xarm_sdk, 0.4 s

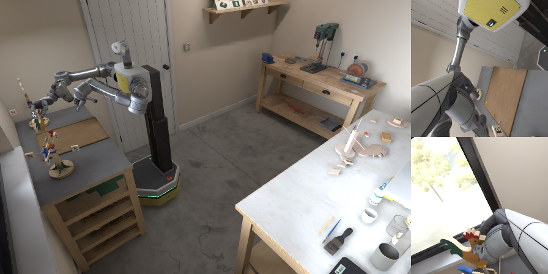R 736 133 1291, 36 81 -47, 91 -40 0, 6, tips 17 39 134, 26 61 135, 7 61 135, -11 47 60. L 518 163 1274, 45 -27 -85, 46 89 -4, 26, tips 15 -22 122, 17 -80 124, 7 -47 80, -11 -44 71. Base. Camera 797 1778 2081, -53 -61 -59, -76 65 0
right.set_servo_cartesian([735.6, 132.6, 1291.0, 179.5, -61.8, 66.6])
right.set_gripper_position(51)
right.move_thumb(16.6, 38.6, 133.8)
right.move_index(25.7, 60.9, 135.2)
right.move_middle(6.9, 61.2, 134.8)
right.move_ring(-10.7, 46.9, 60.3)
left.set_servo_cartesian([518.4, 163.5, 1274.2, -177.6, 31.6, 154.0])
left.set_gripper_position(210)
left.move_thumb(15.0, -21.9, 122.2)
left.move_index(16.7, -80.1, 123.6)
left.move_middle(7.0, -47.3, 79.7)
left.move_ring(-10.6, -43.6, 70.8)
base.move(0.0, 0.0, 0.0)

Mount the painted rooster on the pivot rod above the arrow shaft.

right.set_servo_cartesian([736.0, 132.2, 1285.4, 179.6, -61.9, 66.6])
right.set_gripper_position(0)
right.move_thumb(16.6, 64.7, 122.8)
right.move_index(22.7, 45.9, 129.2)
right.move_middle(5.9, 49.6, 129.0)
left.set_servo_cartesian([518.4, 163.3, 1274.2, -177.7, 31.5, 154.0])
left.set_gripper_position(211)
left.move_thumb(15.0, -21.3, 122.2)
left.move_middle(7.0, -47.3, 79.8)
left.move_ring(-10.6, -43.6, 70.9)
